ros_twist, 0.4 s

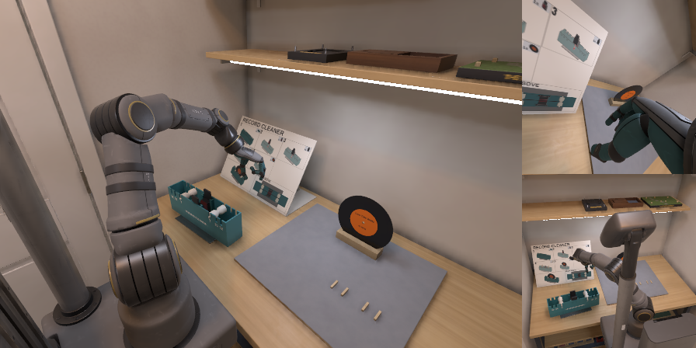R 475 193 196, 2 1 -100, 66 -75 1, 23, tips 13 14 105, 13 64 105, 5 37 63. Base. Camera -15 -379 627, 59 64 -49, 74 -68 0

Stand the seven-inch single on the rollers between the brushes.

twist: {linear: {x: 0.118, y: -0.208, z: 0.038}, angular: {x: -0.23, y: 0.17, z: 0.66}}
gripper: {position: 0.023}
thumb: {thumb_x: 0.000, thumb_y: 0.000, thumb_z: 0.000}
index: {index_x: 0.000, index_y: 0.000, index_z: 0.000}
middle: {middle_x: 0.000, middle_y: 0.000, middle_z: 0.000}
cmd_vel: {linear: {x: 0.000, y: 0.000}, angular: {z: 0.000}}
